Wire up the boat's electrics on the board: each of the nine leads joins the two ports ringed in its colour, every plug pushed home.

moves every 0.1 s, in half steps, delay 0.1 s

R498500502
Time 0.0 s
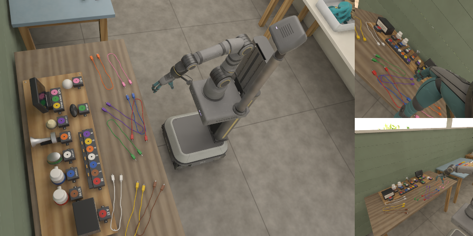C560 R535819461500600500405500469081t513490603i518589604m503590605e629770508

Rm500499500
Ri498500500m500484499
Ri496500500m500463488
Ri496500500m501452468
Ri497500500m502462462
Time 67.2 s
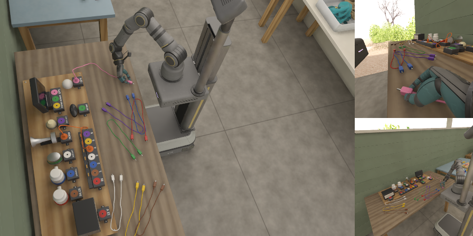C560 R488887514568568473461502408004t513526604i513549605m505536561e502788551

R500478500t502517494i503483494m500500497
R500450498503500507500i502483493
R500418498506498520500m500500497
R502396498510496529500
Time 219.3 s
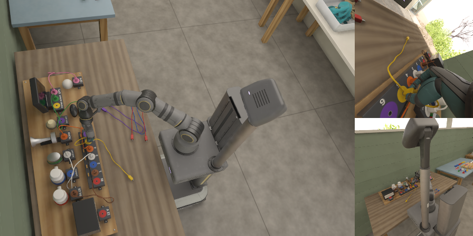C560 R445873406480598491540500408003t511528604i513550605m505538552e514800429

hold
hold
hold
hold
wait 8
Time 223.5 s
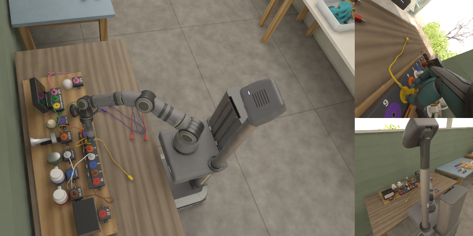C560 R445874407483598488540495408011t512523604i513556605m506536560e513802430

R500500500t501497501i499503501m499500504
Rm499501504
R502500500500500502500i500499500
R509500504494500509500
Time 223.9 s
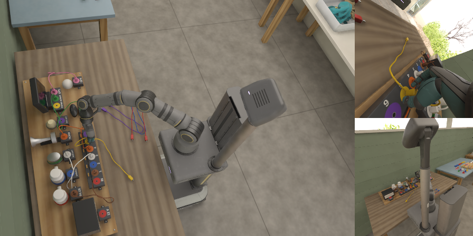C560 R445874407482598487540495408016t513519605i512560606m505536563e513802430

R519500506486500517500
R525502508485502523500m500501500
R525506508486502526500m500500499
R515510505491502523500m500500498
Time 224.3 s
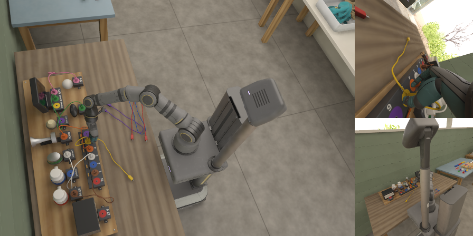C560 R449875408470593480540493409016t513519605i513560606m505537564e519796437

R508514502492500517500
R502514500496500509500
R500512498
R504508491
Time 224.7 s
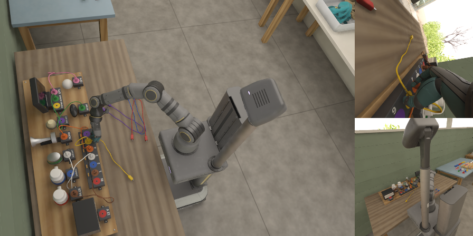C560 R450877408462590477540493409016t513520605i513560605m505537563e521795440

R507506479
R508506471
R509504469t502502499
R509504469t503503499
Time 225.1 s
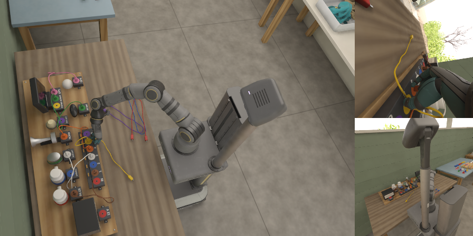C560 R451877405462589477540494409019t510517605i513560605m505537563e522794440

R509504469t504504499
R509504467
R512504466t505507500
R512504466t506508500
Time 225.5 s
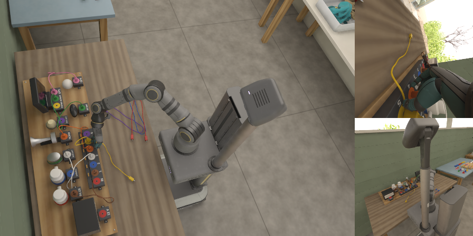C560 R453877399461589477540494409021t510515604i513560605m505537563e522792439

R511502470t507509499
R509492477t507511499
R505482489499500496500t508512499
R498464510503500486500t505508499
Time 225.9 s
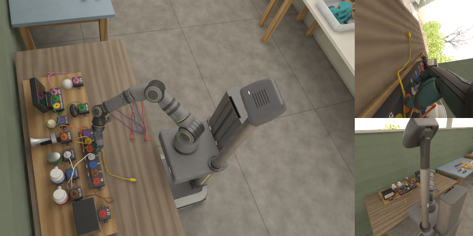C560 R454876395462590477540494409015t514521604i513560605m505537563e522791438

R492452527509498477500t499500500
R483452539512498472500t496496501
R476458542513498470500t496494501
R481474531509498479500
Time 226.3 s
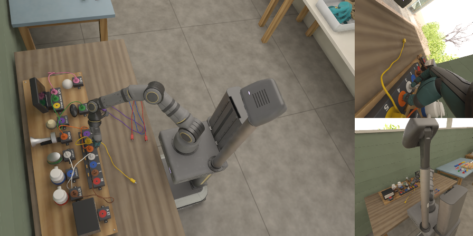C560 R453869401475595482540493409013t514523604i513560605m505537563e521789434

hold
hold
hold
R497498505502500500500t500499500
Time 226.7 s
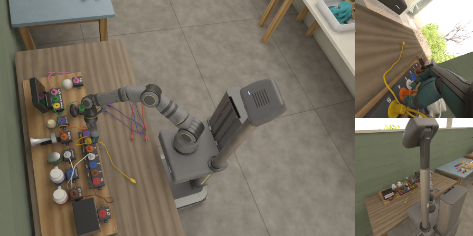C560 R451866403481597484540493409016t513520605i513559605m505537563e518792432

R491498512504500501500
R480506518506500501500
R473516519505500503500
R471526510505500503500
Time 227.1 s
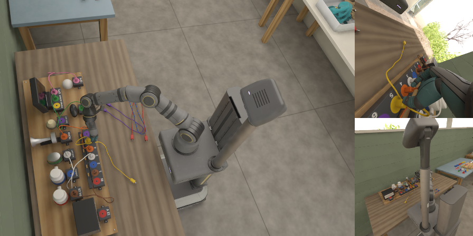C560 R448867406480597487540496409017t513519605i513559605m505537563e517795431

R475530501
R481528494505500503500
R487520495
hold
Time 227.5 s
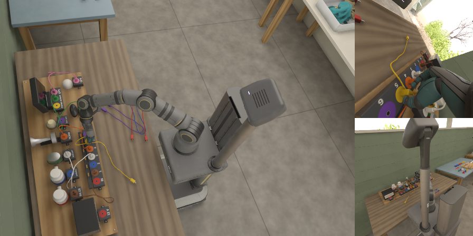C560 R444872406479597490541499409017t513519605i513559605m505537563e514800430

R498504500
hold
Rm501500499
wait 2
R500498502502500500500
R499498504
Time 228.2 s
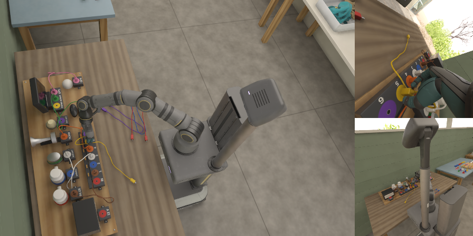C560 R444873406479597490540500409017t513519605i513559605m506537562e514800429

Rm500499500
hold
hold
Rt500504500i500496500m499500500
Rt500506500i500494500
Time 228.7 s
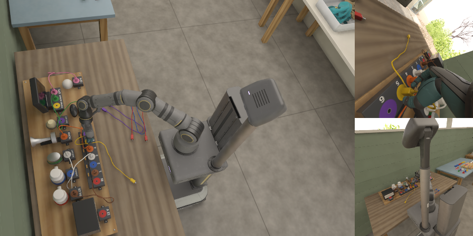C560 R444873406478597491541501409016t513519605i513559605m506536562e514800429

hold
Rt499505500i500494500
Rt500505500i501494500
Rt500505500i501494500
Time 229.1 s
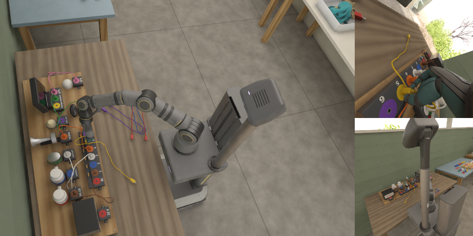C560 R444873407478597491540501409008t513525605i513553606m505537563e514800429

Rt500502499i500498499
Rt501513496i502487496m500500498
Rt502524491i504477490m500500497
Rt504530486i506471485
Rm500500497
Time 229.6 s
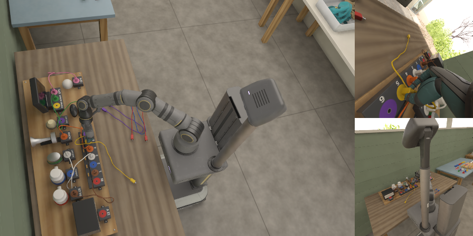C560 R444873406478597491541500409004t512527605i513549605m505537561e514800429

Rt504529487
Rm500500497
hold
hold
R502500498507500504500t504531485i506470484m500500497
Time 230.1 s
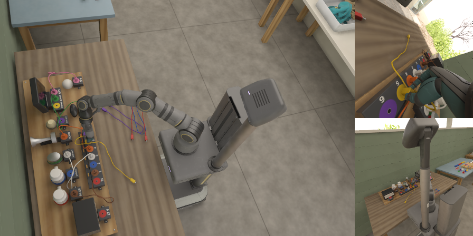C560 R444873406478597491541500409003t512527605i513549605m505537558e514800429

R503502497513500505500i506470483
R501506496511500505500
R500510498504500501500t504532484i506470483m500500498
R500512502495500497500m500500498
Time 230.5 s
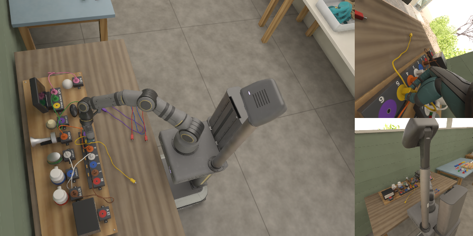C560 R444873406476597496540507409003t512528604i514549605m505538556e515797428

R501516504491500496500
R503520505497500497500m500500498
R503520503502500500500
R502518502498500498500
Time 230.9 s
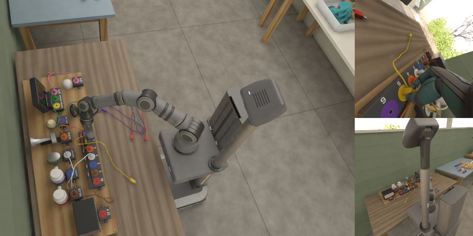C560 R445874406477597494540504409003t510528604i513549605m505538554e514798429

R497520503491500494500
R496520501495500497500
R496520499506500501500
R500520498510500502500
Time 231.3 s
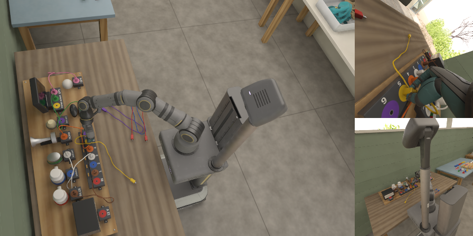C560 R444874406477597492540502408003t509529604i513549605m505538554e514799430

R504518501508500502500
R502512500
R500506500
R498504500
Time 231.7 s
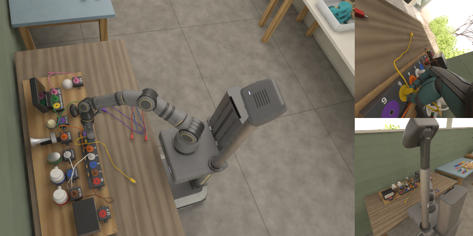C560 R445874406476597495540505408003t508528604i513549605m505538554e515797429

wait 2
R500502502t507531485m500500499
R500496502t506522491i504478490m500499501
R502490502t504505498i501496497m500499505
R505476503500502498500t503493500i499508499m500497506
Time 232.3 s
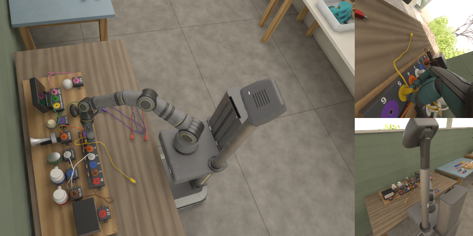C560 R445874406476597495540505409003t509528604i514549606m505538554e515797429

R514438503502508490500t503491500i499510499m500499507
R525406497504518482500t503491500i499511500m500500506
R546406477507530469500i499506501m500501503
R563426455509540457500t500498501i500501501
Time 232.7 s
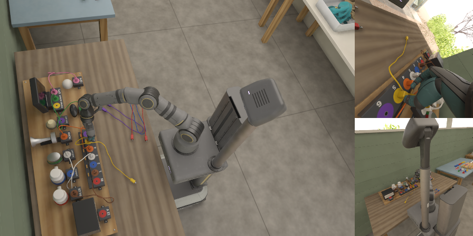C560 R447865407481598497536504407014t512521604i513558605m505536561e517791429

R576460433509546449500
R582490424505548448500
R583512420501548447500t500501500
R583524420498548446500
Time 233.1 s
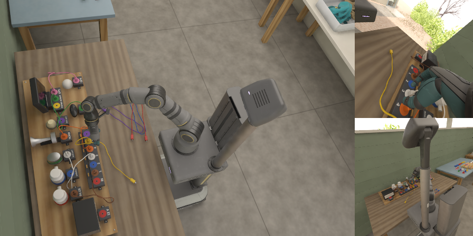C560 R463856395515599504506503400017t513519605i513560606m505536562e524778422

R581530420493548447500
R581534422489548448500
R580542425484550449500
R579550429482548451500
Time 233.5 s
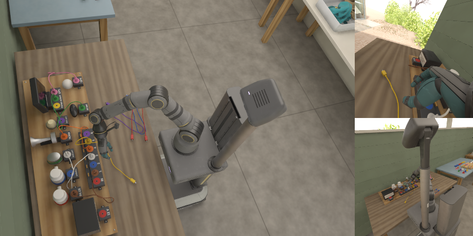C560 R479861379546588490476501403016t513519605i513560606m505536562e525776421

R570562442479546456500
R557570453480542463500
R541568470485530474500
R526558483
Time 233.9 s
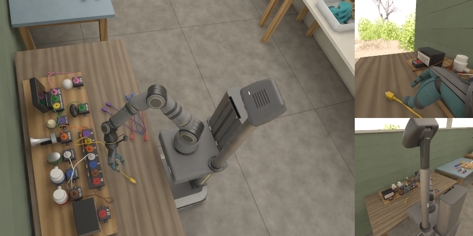C560 R492872368561570464449500414016t513519605i513560606m505536562e522782425

R512536492
R505516497
hold
hold
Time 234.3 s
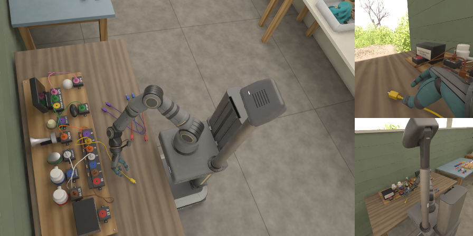C560 R495878366562568460446500416016t513519605i513560606m505536562e520785426

hold
R512508490
R529520482
R541532472502502498500
R544538469
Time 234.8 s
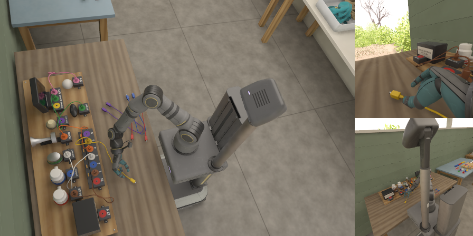C560 R497880364562568461446500416016t513519605i513560606m505536562e520786427

R536534475e489514494
R524524485e491512494
R510512494e497506497
hold
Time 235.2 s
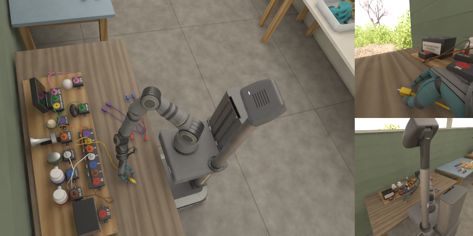C560 R504886360562568461445502416016t513519605i513560606m505536562e518788426

R500500500
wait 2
Rt500506500i500494500
hold
Ri500493500
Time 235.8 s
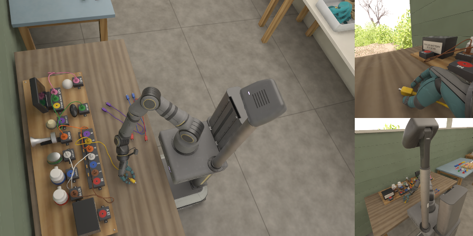C560 R504887359562568461445502416013t513521605i513557606m505536562e518789426

Rt500505500i501493500
Rt500505500i501493500
Rt500505500i501493500
Rt500504498i500495498
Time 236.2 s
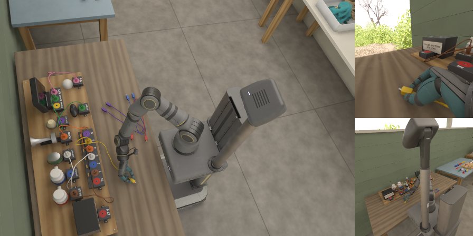C560 R504887359562568461445502416005t513526605i513551606m505537562e518789426

Rt501510496i502489495m500500498
Rt502516494i503483493m500500497
Rt502518494i503483493
R500492500m500500497
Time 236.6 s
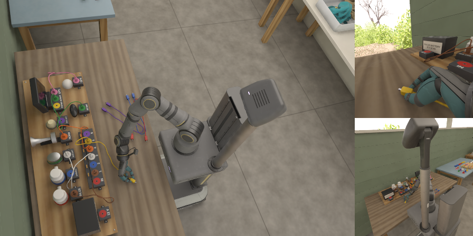C560 R504887359562568461445502416004t513527604i515549605m505537560e518789426

R500478500m500500497
R500452500503496507500
R500418500509488516500m500500497
R500398498513484523500
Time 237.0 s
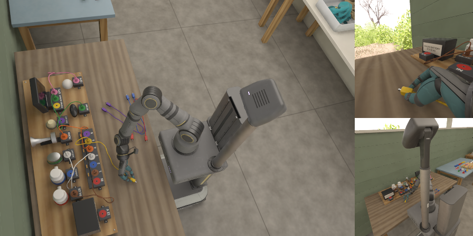C560 R504883359562569461446501416003t513527604i514549605m505537557e520785426

R501392496515482526500
R503398497513482525500m500500498
R503404497511484525500
R504424499508486520500
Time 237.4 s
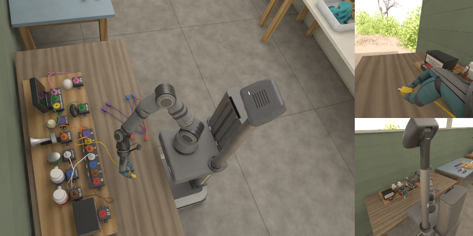C560 R504864359553581474455501411003t513527604i514549605m505537555e534768418

R502458498m500501498
R500486500
hold
hold
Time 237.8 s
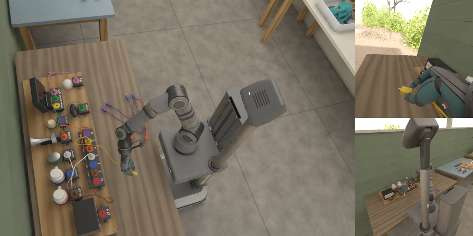C560 R505855359546586480460500408004t513527604i514549605m505538553e543761414

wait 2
R498500502
hold
R498500502t503517494
R498500502
hold
